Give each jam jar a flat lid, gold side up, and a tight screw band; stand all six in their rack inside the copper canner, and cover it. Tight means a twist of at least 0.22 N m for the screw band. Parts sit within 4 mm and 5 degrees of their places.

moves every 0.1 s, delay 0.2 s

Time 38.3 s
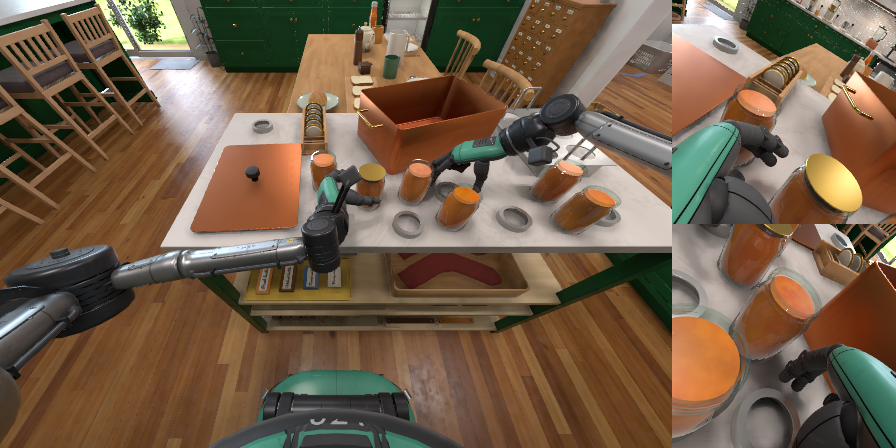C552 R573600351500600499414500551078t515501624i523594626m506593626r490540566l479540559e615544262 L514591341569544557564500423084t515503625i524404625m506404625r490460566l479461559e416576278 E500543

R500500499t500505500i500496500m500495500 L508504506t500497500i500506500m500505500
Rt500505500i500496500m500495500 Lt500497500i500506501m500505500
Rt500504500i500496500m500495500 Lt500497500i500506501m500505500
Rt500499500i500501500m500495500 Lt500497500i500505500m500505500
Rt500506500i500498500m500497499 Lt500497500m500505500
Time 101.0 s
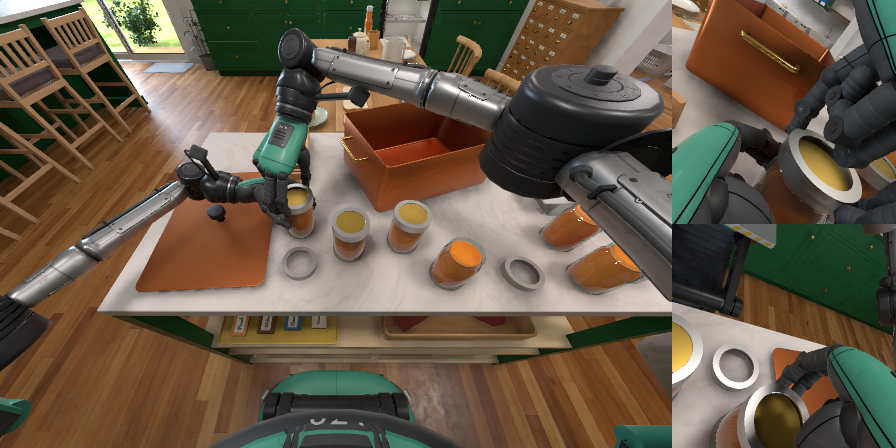C552 R479579325501600500429501430062t514507624i524584625m506584625r490543556l478542551e557531296 L479594325571534439435500424057t515490625i523418625m507417625r491460559l479460553e393572261 E500543

R501501499500555501500
R501501499500554501500e539472486
R501501498500550500500e523460486 Lr499499499l500499499
R501501498500545500500t504524498e509451486
R501501498500541500500
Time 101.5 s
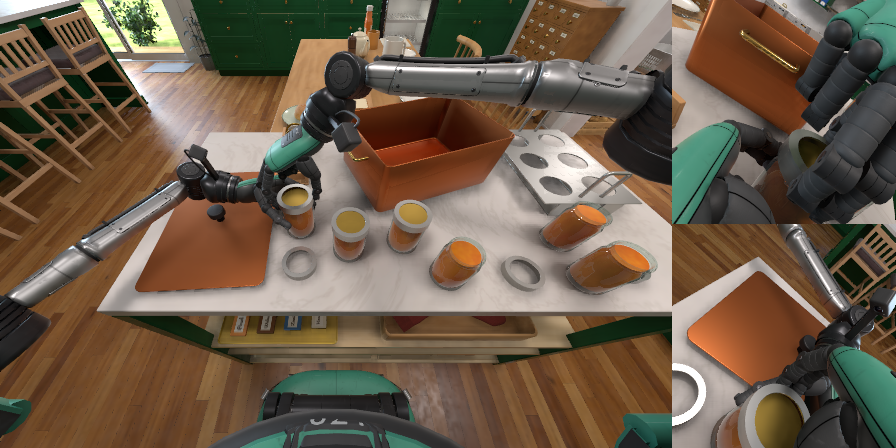C552 R479580325500600500401500516062t513507624i524584625m506584625r490543556l478542551e578520290 L479594325571534439435500424057t515490625i524418625m507417625r490459557l478459551e393573261 E500543

R501501498500538500500 Lt502463491r500498499
R501502498500537499500
R501502498500539499500e480477494
R501502498500544498500e483496502
R501502499500549499500
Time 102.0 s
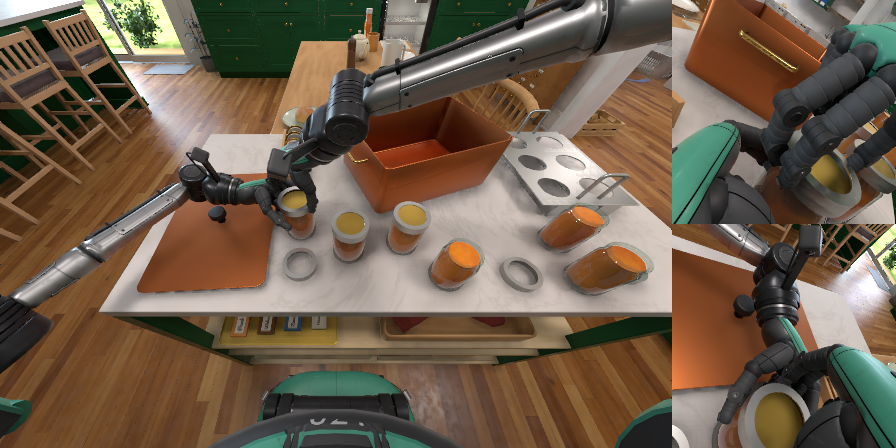C552 R479580326499600500429500570062t514508625i524585625m506585625r490543556l478542551e572499285 L479594325571534439435500424057t515490625i524418625m507417625r490457556l478458550e393573262 E500543

R500502499500552499500t504522498e466503508
R499501499500554498500
R499501499500555498500
R499501499500556499500
R499501499500556499500e456525509
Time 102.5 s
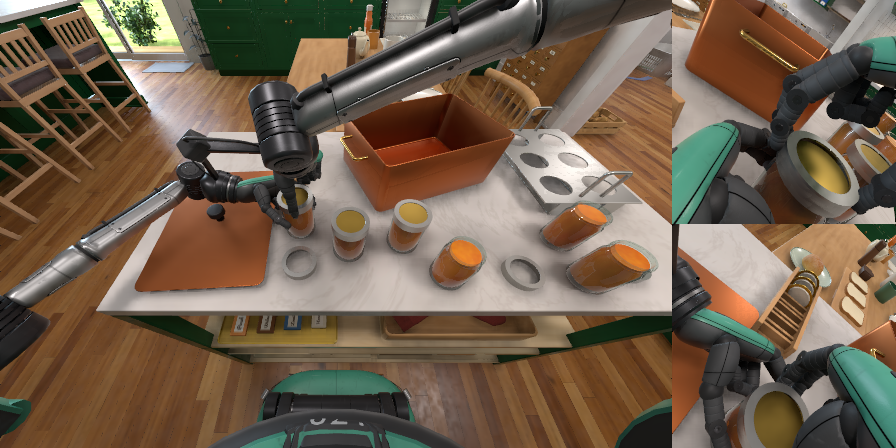C552 R480579325499600500523500597062t516508625i524585625m506585625r490543556l478542551e556500288 L479593325571534439435499424057t515490624i524418625m507418625r490457556l478458550e393572261 E500543

R499501499500555499500e465545514 Le501500500
R499500499500555499500e470558514
R500500499500550499500e472553508
R500501498499531499500
R500500498499512499500t500522498
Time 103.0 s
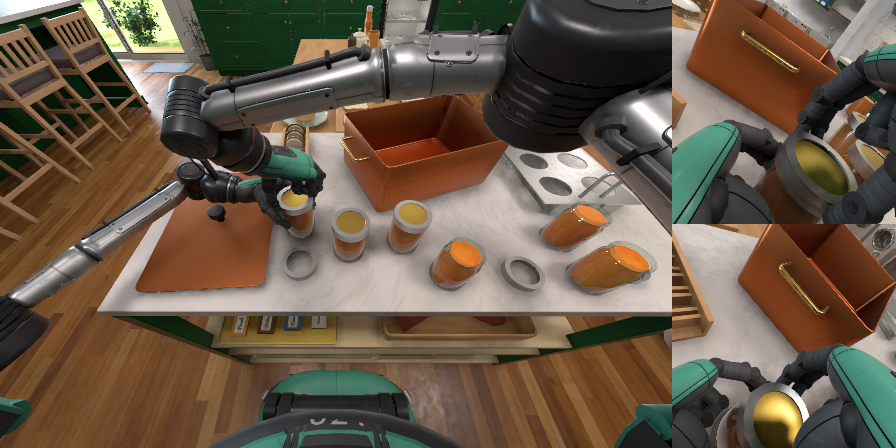C552 R480580325499600501591500541062t517507625i524585625m506584625r490543556l478542551e538521293 L479594325571534439435499424057t515490624i524419625m507418625r490457556l478458550e393572261 E500543

R500500499
hold
Rt499516499i499491500m500491499
Rt500505500i500497500m500497500 Lt504463492m499518496
R500499499t500499500i500501500m500501500
Rt500499500i500501500m500501500
Rt500498500i500502500m500502500
Rt500498500i500502500m500502500
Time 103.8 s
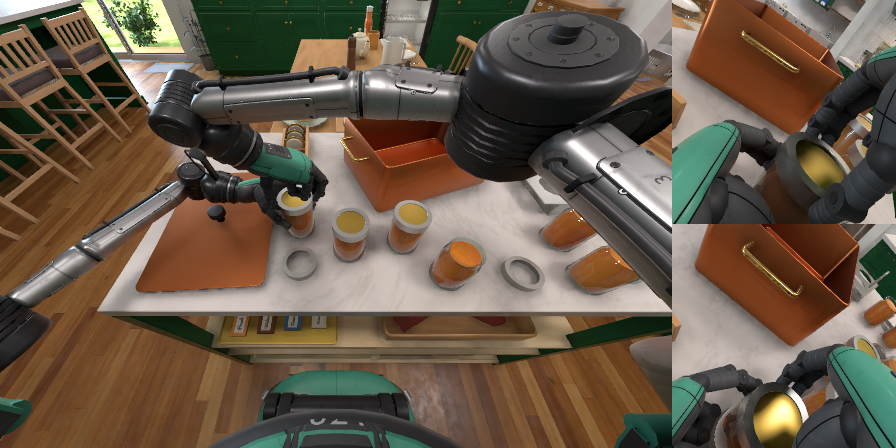C552 R480580325500600500593500537066t517506625i524587625m506586625r490543556l478542551e536523293 L479594325571534439435500424057t515490625i524419625m507418625r490457556l478458550e393573261 E500543

R500500500500495500500t499494500i499506500m500507500r500499502l500499501
R500500500500476501500t499496500r500498504l501498503
R501500500500457501500t499497500r500499503l501498506e533496506
R502499499500448501500r500499506l500499504 Le498497501
R501499499500446501500t499500500l500500502
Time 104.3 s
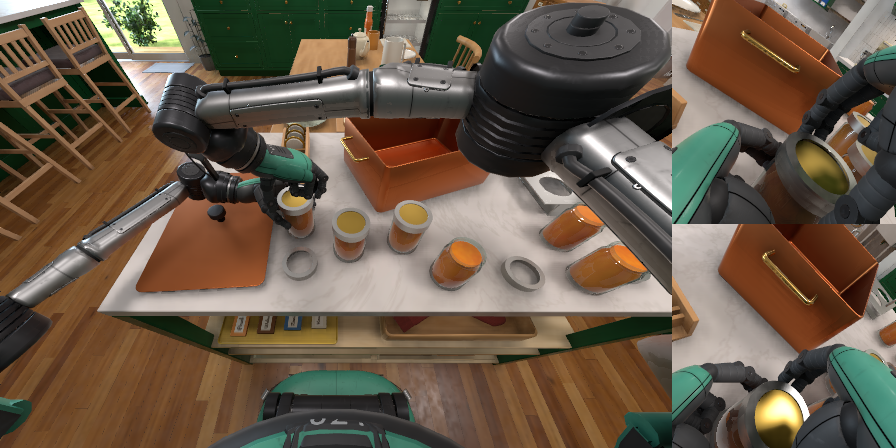C552 R480580325500600500577501564078t516501625i524593625m506593625r490541559l478540554e543522294 L479594325571534439435500424057t515490625i524418625m507418625r490457556l478458550e393572261 E500543

R500498499501445501500r500500504l500500502
R500500499500445500500r500500502
R500500499500446501500r500500502
R500500500500446501500l501500501e548506492
R501500500500446501500l501500501
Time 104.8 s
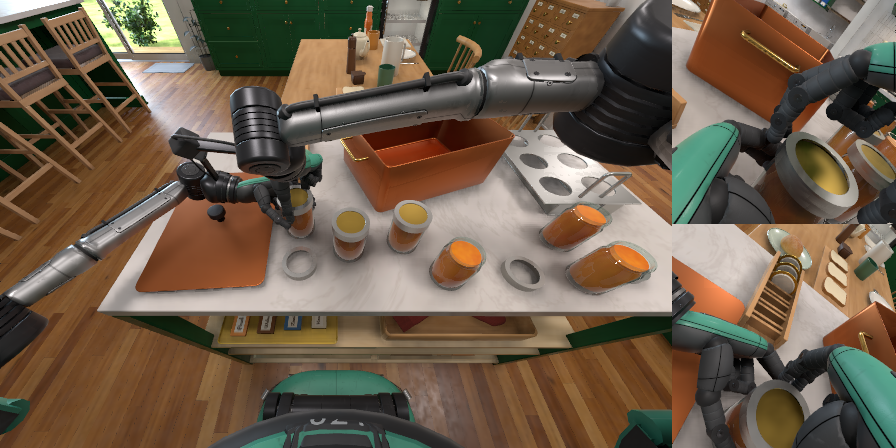C552 R479580325501600500490501599078t515500625i524593625m506593625r490541565l478540558e567521294 L479594325571534439435500424057t515490625i524418625m507418625r490457556l478458550e393572261 E500543

R501499500499446501500
R500499500499449502500l500499501
R500499501499453502500
R500500501499455502500e504516500
R500500501499455501500
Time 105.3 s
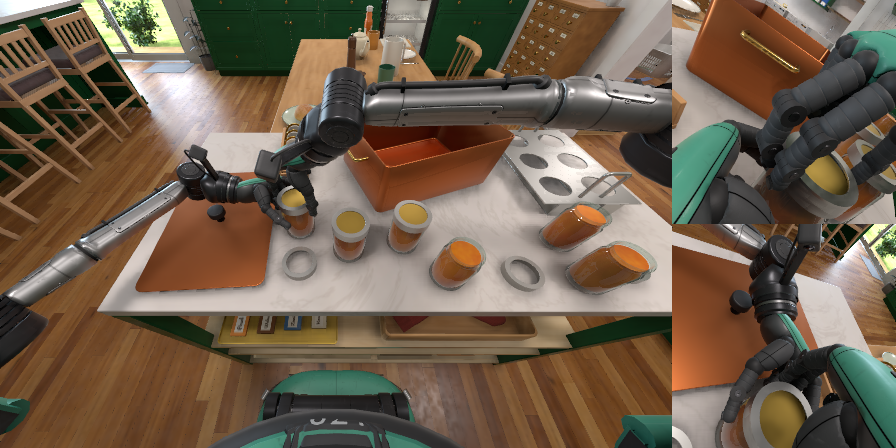C552 R480580325501600500414501551078t515500625i523593625m506593625r490541566l478539559e582527290 L479594325571534439435500424057t515490625i524419625m507418625r490457556l478458550e392572261 E500543

R500500501499453501500e486518506
R500500501499450501500
R499500501499447501500
R499500500499445501500e453512511
R499500500500445500500
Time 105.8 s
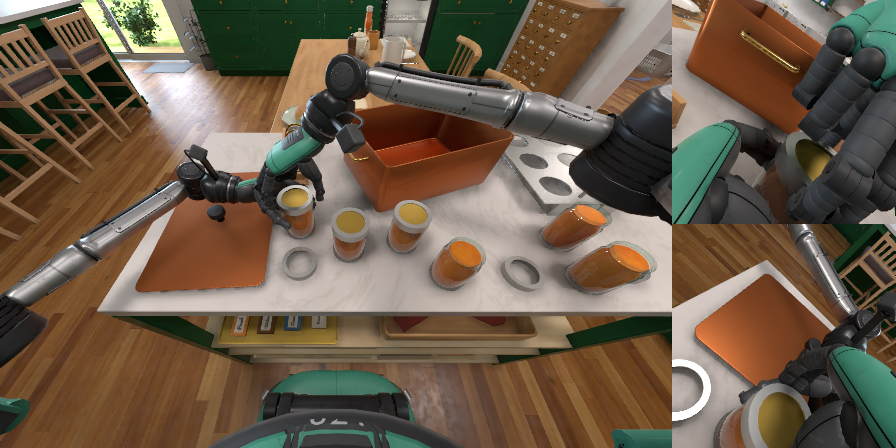C552 R480580325500600500409500458078t515500625i523593625m506593625r490541566l478539559e572536293 L479594325571534439435500424057t515490625i524419625m507418625r490457556l478458550e392572261 E500543

R500499500500445500500
R500500499499445500500t500503500i500495500m500496500e436493500
R500500499500445499500m500495500e435484495
R499499499500453499500t500503500i500495500m500495500
R500499499500473499500t500503500i500495500m500495500
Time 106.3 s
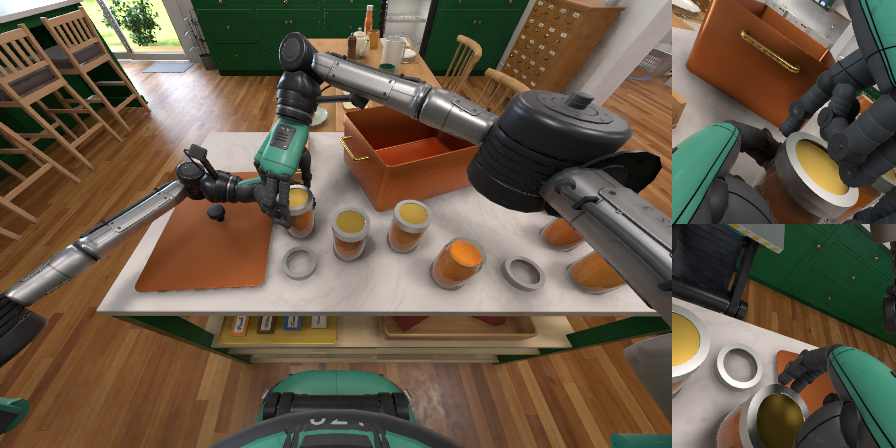C552 R480580325499600500484500401071t515503625i523589625m506590625r490541566l478539559e543534295 L479594325571534439435500424057t515490625i524418625m507418625r490457556l478458550e393572261 E500543

Rt500503500i500495500m500495500
Rt499499500i500495500m500495500
Ri500499500m500495500
Rt500504500i500498500m500498500
Rt501519500i500491500m500492499r500500498l501501498
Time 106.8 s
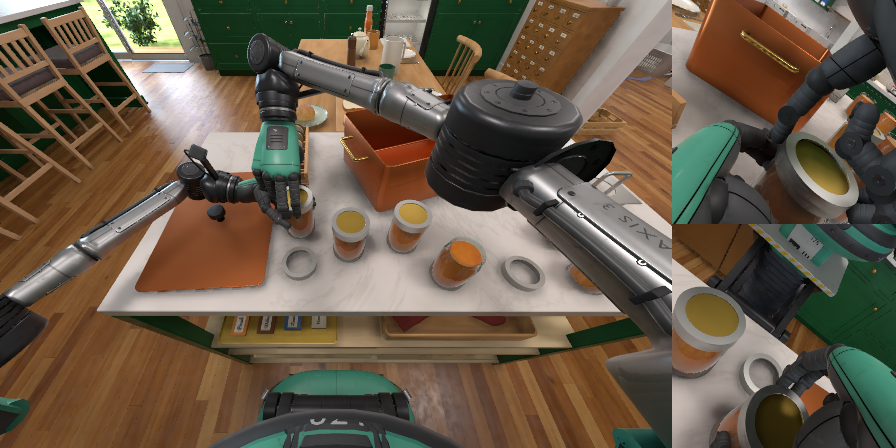C552 R480580325500600499499499400067t515502625i524585625m506584626r490541566l478539559e535533294 L479594325571534439435500424057t515490625i524418625m507418625r490457556l478458550e392572261 E500543

Rt502531497i499485499m500487497r500500497
R500499500500501499500m500486497l501501497
R500500500500517499500t501527497m500486497r500500497
R500500500501539500500t502525497r500500497l501500498e544502509
R501500500501552500500t501524498m500487498l500500498
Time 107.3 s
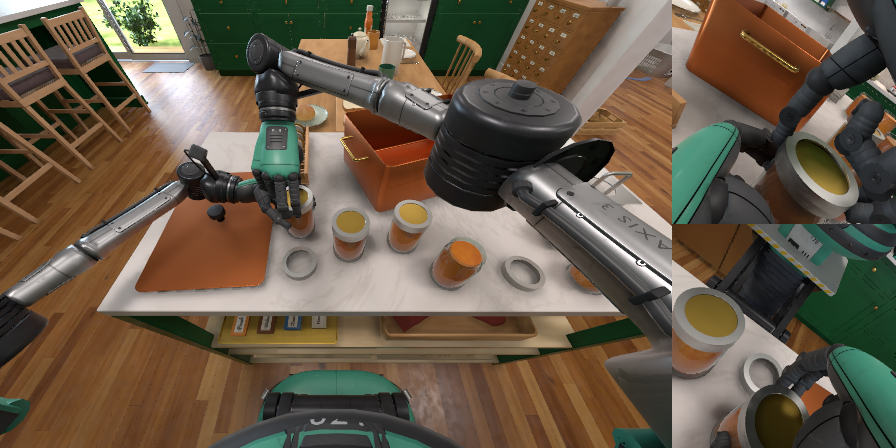C552 R480580325501600500490500400062t515506625i524584625m506583625r490541562l479540556e537534294 L479594325571534439435500424057t515490625i524418625m507418625r490457556l478458550e393572261 E500543

R502500500500555500500t502523498i499487499r500500497l500500498e565501503
R501500499500555501500l500500498
R501500499500556501500m500488498r500501497l500501498e560494493
R501500499500556500500
R502501499500555500500
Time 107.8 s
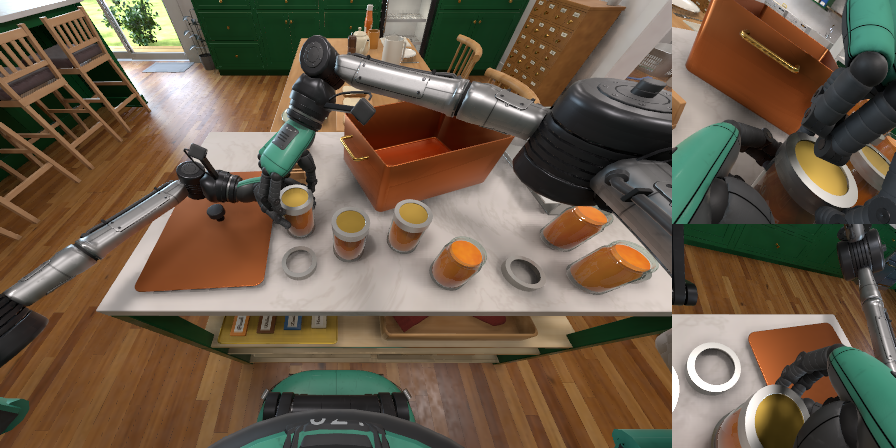C552 R479580325501600500409501459062t514506625i524583625m506583625r490541558l478541553e568533295 L479594325571534439435500424057t515490625i524418625m507418625r490457556l478458550e392572261 E500543

R501501499500551500500t503522499i498488499r500501498l500501498e529466488
R501501499500546500500
R501501498500543500500
R502501498500541500500e496458490
R502501498500540499500e489467494
